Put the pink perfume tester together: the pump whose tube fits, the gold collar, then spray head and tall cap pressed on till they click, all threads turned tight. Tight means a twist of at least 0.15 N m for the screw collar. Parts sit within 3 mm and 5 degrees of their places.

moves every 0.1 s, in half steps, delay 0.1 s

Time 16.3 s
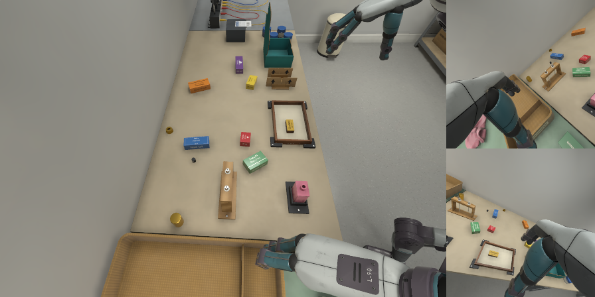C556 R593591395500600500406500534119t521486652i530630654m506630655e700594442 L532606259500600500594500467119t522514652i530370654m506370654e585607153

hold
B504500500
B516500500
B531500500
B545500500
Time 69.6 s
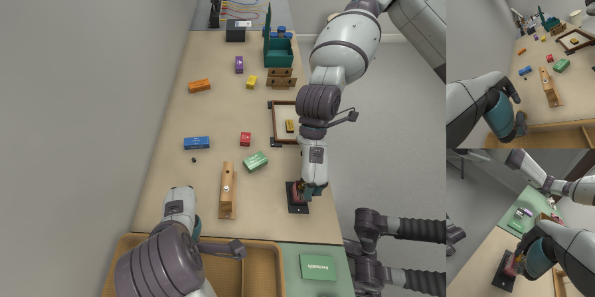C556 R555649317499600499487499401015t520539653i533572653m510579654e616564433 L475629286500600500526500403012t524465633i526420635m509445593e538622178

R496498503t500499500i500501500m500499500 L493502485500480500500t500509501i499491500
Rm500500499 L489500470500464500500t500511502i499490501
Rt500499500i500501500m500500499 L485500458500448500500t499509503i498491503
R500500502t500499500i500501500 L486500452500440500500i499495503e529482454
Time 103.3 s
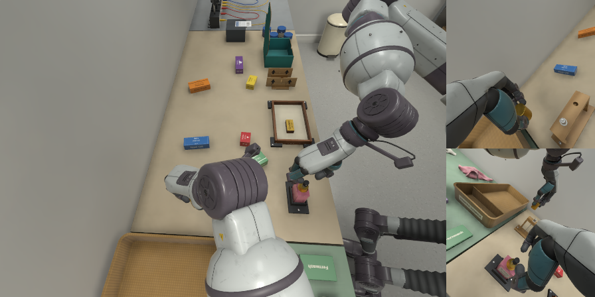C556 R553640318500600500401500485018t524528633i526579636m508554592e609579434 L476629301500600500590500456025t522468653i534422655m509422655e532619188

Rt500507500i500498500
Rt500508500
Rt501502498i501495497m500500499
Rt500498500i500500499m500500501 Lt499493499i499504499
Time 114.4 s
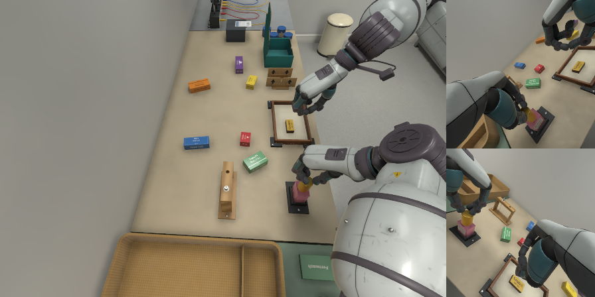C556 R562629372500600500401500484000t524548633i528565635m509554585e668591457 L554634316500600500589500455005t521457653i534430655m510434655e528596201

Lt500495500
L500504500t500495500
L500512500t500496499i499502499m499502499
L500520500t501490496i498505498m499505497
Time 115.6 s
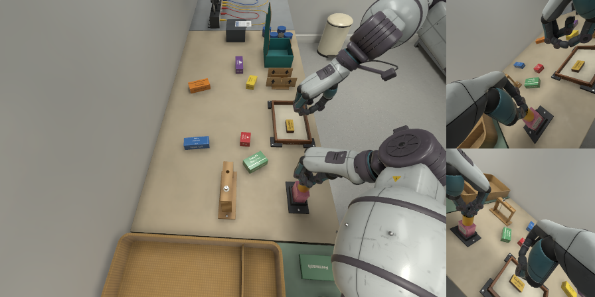C556 R563629372500600500401500484000t524548633i528565635m509554585e668591457 L554637316500600501589501455000t521448652i533438654m506442651e528597200

Rt500499500i500502500m500500501 L496534501t503478490i498509496m501504497
Rt500489502i499513502m500500503 L496524501t501498498i501491501m501489501
Rt500480503i497525502 L496512503t500520501i501480502m501477503
Rt500477502i497526501m500500507 L496498503t500528502i502469502m502467504
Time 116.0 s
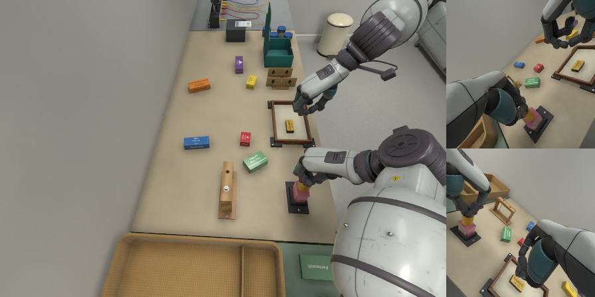C556 R563629372500600500401500484000t524547633i528566635m509554586e668591457 L554637316500600501589500455000t522448652i533438654m509441651e528597200

R498500500t500486500 L495470497t500533502i501474501m500475502
Rt500492500i498506500 L496436489t500516500i500476499m499484500e510456488
Rt500497500i499501500 L491412469t500505499i499493499m499495499
L480408443t500499500i500498500m500499500
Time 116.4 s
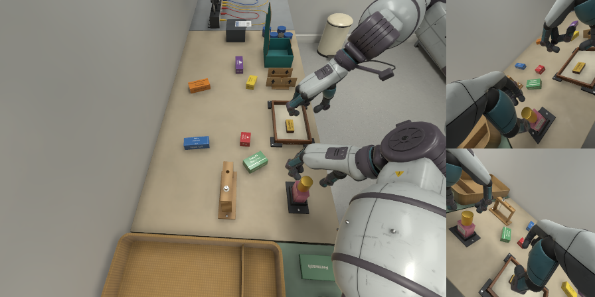C556 R562629372500600500401500484029t524524635i525594637m509554593e668591457 L553630315500600500589500455050t522479653i534408654m509407654e528593200

L473418424i500503501
L472430422
L477446437
L485464460e529490454
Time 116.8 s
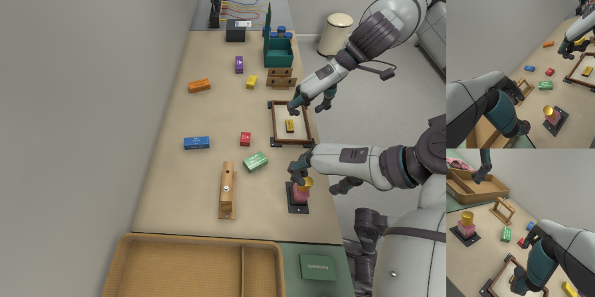C556 R562629372500600500401500484031t524523635i524593637m509554593e668591457 L549612301500600500589500454051t522478653i534406655m509406654e537588183

L491482481
L497494492
hold
hold
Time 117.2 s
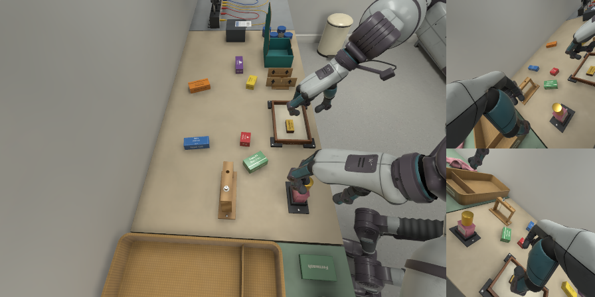C556 R562629372500600500401500484031t524523635i524593637m509554593e668591457 L547607295500600500589500454051t522478653i534407655m509406654e541587176

hold
hold
R500500500
hold
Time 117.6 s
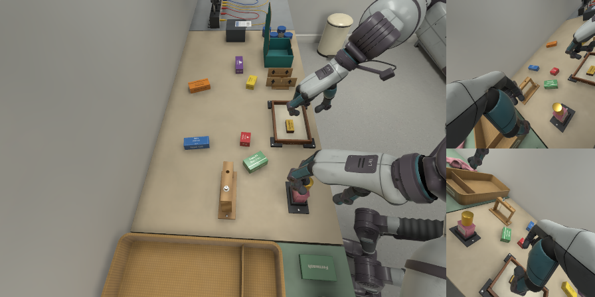C556 R562629372500600500401500484031t524523635i524593637m509554593e668591457 L547607295500600500589500455051t522478653i534407655m509406654e541587176

hold
hold
hold
hold
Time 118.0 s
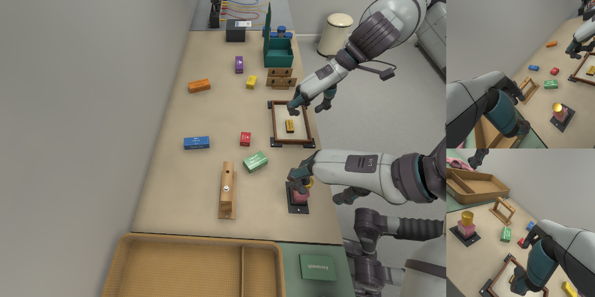C556 R562629372500600500401500484031t524523635i524593637m509554593e668591457 L547607295500600500589500455051t522478653i534407655m509406654e541587176

done
